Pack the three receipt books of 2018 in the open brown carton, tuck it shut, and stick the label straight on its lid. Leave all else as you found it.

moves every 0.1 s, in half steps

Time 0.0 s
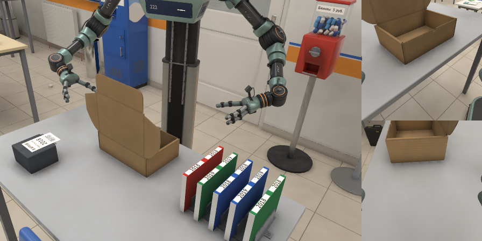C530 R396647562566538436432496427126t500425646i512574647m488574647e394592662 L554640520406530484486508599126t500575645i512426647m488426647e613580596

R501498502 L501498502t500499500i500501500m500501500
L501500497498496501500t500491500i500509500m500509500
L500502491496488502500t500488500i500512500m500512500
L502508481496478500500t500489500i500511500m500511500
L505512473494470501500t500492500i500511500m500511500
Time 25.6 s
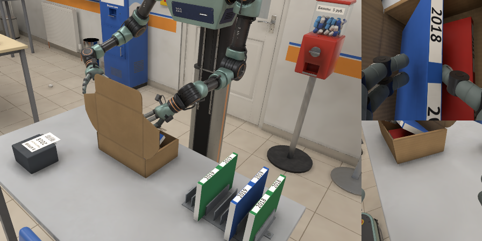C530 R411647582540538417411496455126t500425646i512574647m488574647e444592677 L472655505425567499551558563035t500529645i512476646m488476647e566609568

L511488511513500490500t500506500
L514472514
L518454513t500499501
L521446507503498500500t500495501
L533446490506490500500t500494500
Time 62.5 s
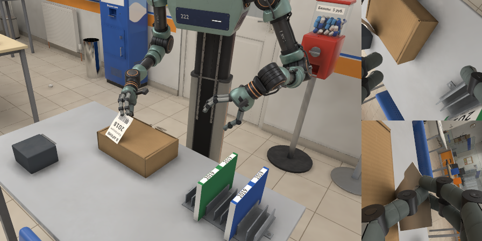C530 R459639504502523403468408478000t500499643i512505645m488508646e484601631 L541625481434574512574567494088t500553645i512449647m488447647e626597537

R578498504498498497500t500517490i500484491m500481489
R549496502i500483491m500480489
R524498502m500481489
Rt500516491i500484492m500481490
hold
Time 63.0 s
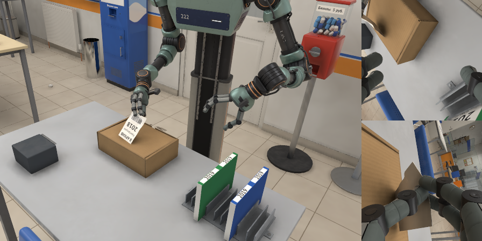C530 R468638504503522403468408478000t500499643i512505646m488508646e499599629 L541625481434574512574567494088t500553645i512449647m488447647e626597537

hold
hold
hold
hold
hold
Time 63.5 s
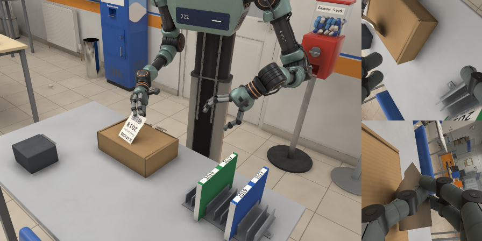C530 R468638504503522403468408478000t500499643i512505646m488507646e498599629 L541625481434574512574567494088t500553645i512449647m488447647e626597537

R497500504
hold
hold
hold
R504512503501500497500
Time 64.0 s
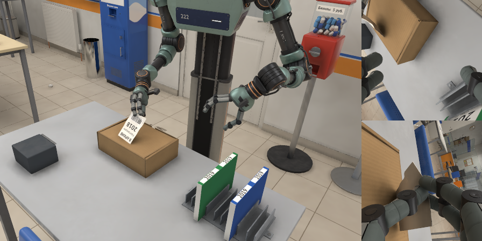C530 R468639504503522403468408478000t500499643i512505646m488507646e498599629 L541625481434574512574567494088t500553645i512449647m488447647e626597537

R506526503504500495500
R508538507511502491500
R508544509517502486500
R508542509525500479500t500515492i500484491m500481489
R507534508529498474500
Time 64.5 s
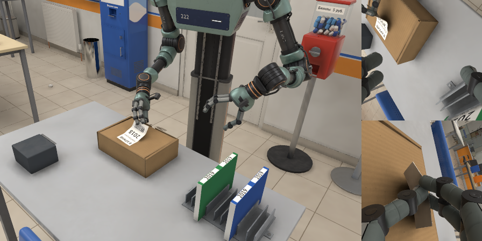C530 R470649506506535407457417465000t500499643i512505646m488507646e498600628 L541625481434574512574567494088t500553645i512449647m488447647e626597537

R504524507532500475500
R502520508532500475500
R501516506527502478500
R501516506521500484500t500518489i500479488m500479487
R504514507t500520487i500476486m500476485
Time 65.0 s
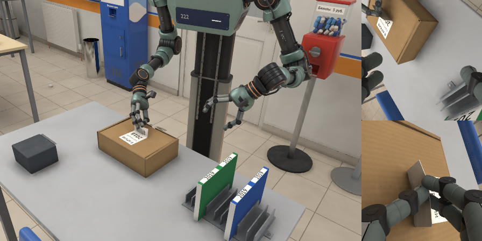C530 R470652506514552416443435450000t500500643i512508646m488508646e495602625 L541625481434574512574567494088t500553645i512449647m488447647e626597537

Rt500521485i500473484m500473483
R507514508504500500500t500521486i500475486
hold
hold
R502506508t500516490i500481490m500479488
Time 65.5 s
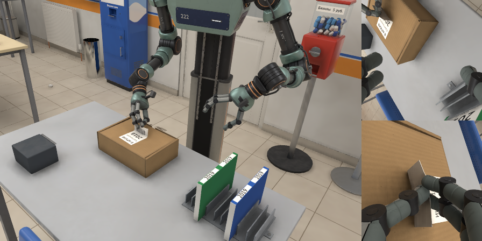C530 R470652506514552416443435450000t500500643i512508646m488508646e494602625 L541625481434574512574567494088t500553645i512449647m488447647e626597537

R499502507t500506497i500493497m500492496
R498500505t500499500i500501500m500501500
Rt500498500i500503500m500502500
Rt500496500i500504500m500503500
Rt500495500i500505500m500503499
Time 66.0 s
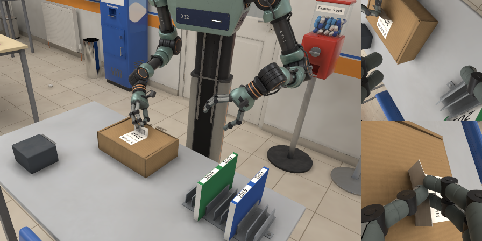C530 R470652506514554417443436449000t500498643i512510645m488511646e494602625 L541625481434574512574567494088t500553645i512449647m488447647e626597537

Rt500487502i500508501m500506500
Rt500484502i500507501m500504500
Rt500483503i500502501m500501501
Rt500483504i500499501
Rt500484504i500498500
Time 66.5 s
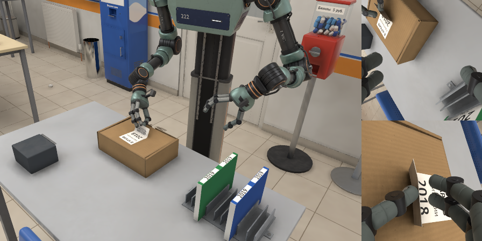C530 R471651507514554417443436449012t500486643i512516647m488515647e494602626 L541625481434574512574567494088t500553645i512449647m488447647e626597537

Rt500486505
hold
hold
Rt500501501
Rt500504500
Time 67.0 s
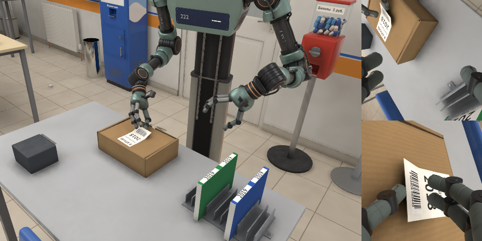C530 R470652507514554417443436449023t500475648i512515646m488514647e494602625 L541625481434574512574567494088t500553645i512449647m488447647e626597537

Rt500506499
Rt500506499
Rt500506499
R498500501502498499500t500499499i500506500m500506500
R498500501509498492500t500488498i500514500m500515500
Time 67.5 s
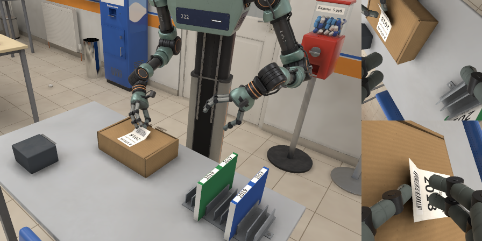C530 R470652506515555418443437448021t500479646i512518646m488517647e494602625 L541625481434574512574567494088t500553645i512449647m488447647e626597537

R496500500517496486500t500481498i500517500m500518500
R492500498525496479500t500482498
R490500499530494476500t500486498
R489498497530494476500t500492499
R491502496531494478500
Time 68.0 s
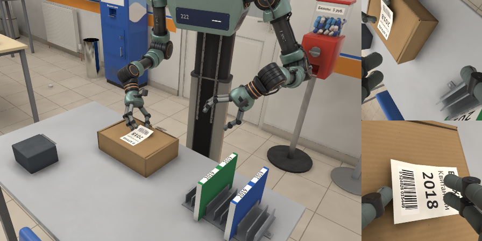C530 R469653506530568433436462433057t500458644i512532647m488533647e483606619 L541625481434574512574567494088t500553645i512449647m488447647e626597537

R494504494531496478500t500500501
R495506496533498477500t500502501
R496506497531498478500t500504501
R496506497528498480500t500506501
R497504499521500484500t500506501
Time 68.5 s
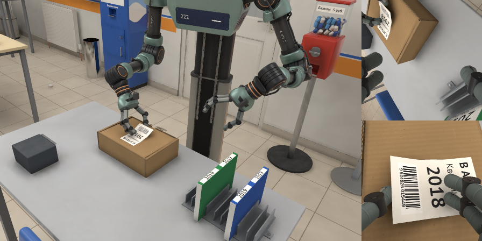C530 R468655505545576453433494426053t500463645i512533647m488533647e473608606 L541625481434574512574567494088t500553645i512449647m488447647e626597537

R500502500515500489500
Rt500504499i500496499m500496499
Rt500509498i500492499m500492499
Ri500493499
Rt500504500i500498500m500496500
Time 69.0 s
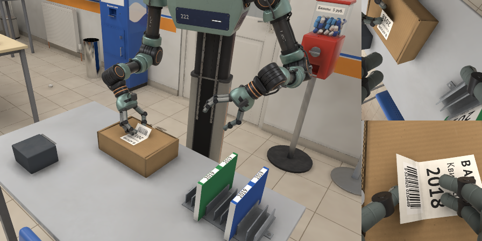C530 R468655505547577457433500426038t500473644i512526646m488529646e471608603 L541625481434574512574567494088t500553645i512449647m488447647e626597537

R503502505i500502500m500499500
R507504508t500493501i500508501m500506501
R512506509t500483501i500517501m500515501
Rt500478501i500521501m500519501
Rm500519501
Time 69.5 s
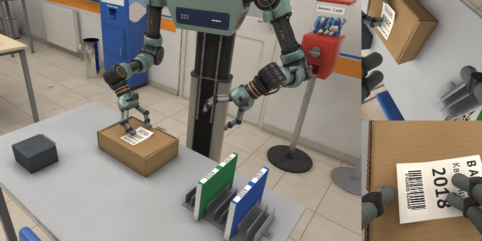C530 R469655506547577457433499426069t500455646i512544647m488538646e473608604 L541625481434574512574567494088t500553645i512449647m488447647e626597537

Rm500519501
Rm500518500
Rm500516500
Rm500515500
R498506501
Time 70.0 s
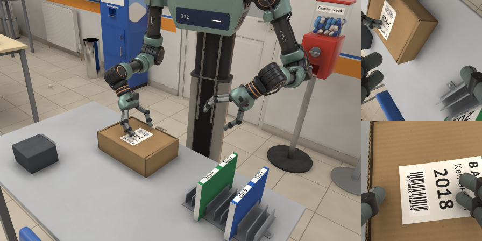C530 R470655506547577456433499426082t500450646i512550647m488547647e473608604 L541625481434574512574567494088t500553645i512449647m488447647e626597537

Rm500515499
R505504497503504494500
R514502492504506486500
R525500500501508481500m500514499
R536500514498506480500m500511499
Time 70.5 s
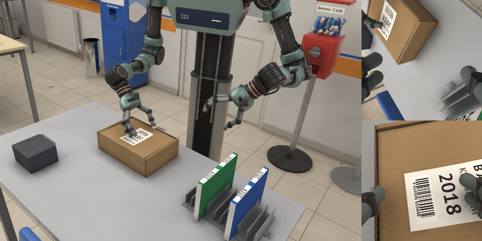C530 R473654506551573455429505429088t500449646i512550647m488560646e474608605 L540625481434574512574567494088t500553645i512449647m488447647e626597537

R544502533496502484500m500505500
R546504545494500485500m500497501
R534504552493500488500m500491502
R518504552495500491500m500488502
R493504536499500494500m500486502
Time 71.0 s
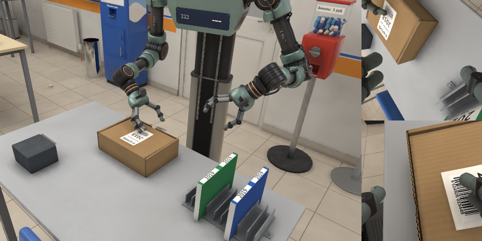C530 R481654516557565450430508429088t500449646i512550647m488560646e477606617 L541625481434574512574567494088t500553645i512449647m488447647e626597537

R472502516m500487501
R459502489m500488501
R454502464m500492501
R454502450m500497500
R456502447500500500500m500502500
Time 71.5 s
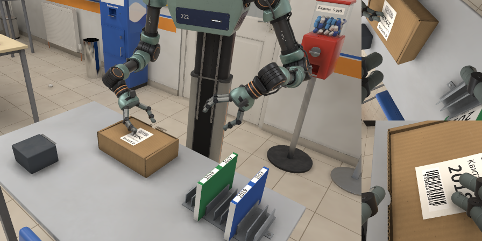C530 R470654510558565451430509429079t500449646i512550647m488541646e468607613 L541625481434574512574567494088t500553645i512449647m488447647e626597537

R463500447m500505500
R478500448499500498500m500508501
R502502455495500496500m500509501
R529502461493500492500m500511500
R543504478494500494500m500511500
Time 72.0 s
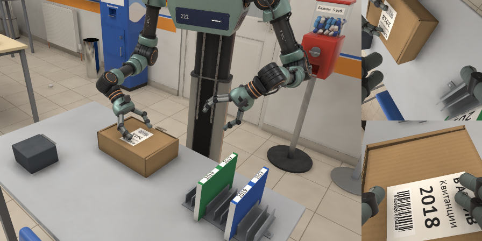C530 R470653498561561449430509429083t500449646i512550647m488548647e466608601 L541625481434574512574567494088t500553645i512449647m488447647e626597537

R549504498497500495500m500509500
R548504524498500497500m500506500
R549504546
R548506556m500497500
R547504559m500495501
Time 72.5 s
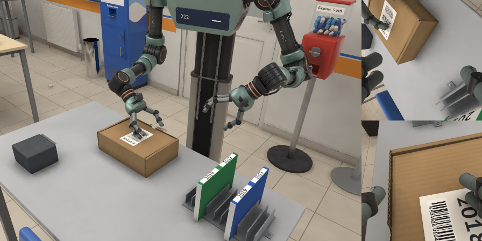C530 R481654506561559448430509429087t500449646i512550647m488558646e476608607 L541625481434574512574567494088t500553645i512449647m488447647e626597537

R541496553m500493501
R533484543m500492501
R509462527498502505500m500494500
R483440514497502515500m500497500
R459424509493502525500m500499500
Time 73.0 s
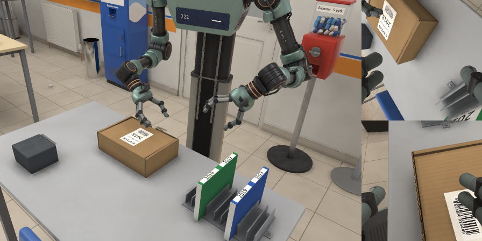C530 R484645513556563447429503429083t500449646i512550647m488550647e482606617 L541625481434574512574567494088t500553645i512449647m488447647e626597537

R447418507493504532500
R439416507493504536500
R441418506491504537500
R447426504491504533500
R457438506494502526500
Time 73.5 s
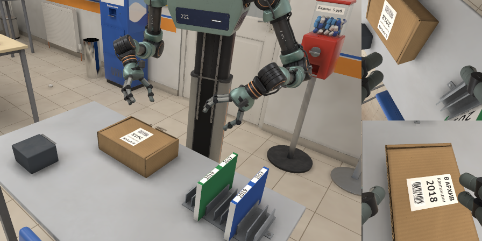C530 R469625514533573440430477433083t500449646i512550647m488550647e472605622 L541625481434574512574567494088t500553645i512449647m488447647e626597537

R472460504495502516500
hold
hold
hold
hold
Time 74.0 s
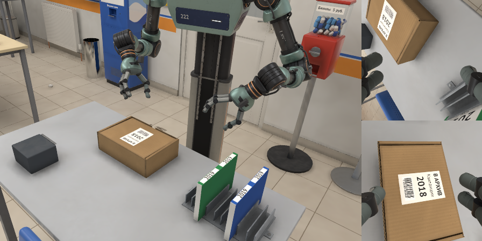C530 R466622514529574439431472433083t500449646i512550647m488550647e468604623 L541625481434574512574567494088t500553645i512449647m488447647e626597537

hold
hold
hold
hold
hold
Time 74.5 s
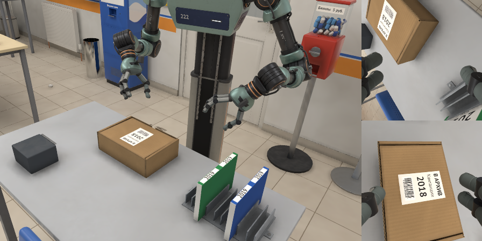C530 R466622514529574439431472433083t500449646i512550647m488550647e468604623 L541625481434574512574567494088t500553645i512449647m488447647e626597537

done
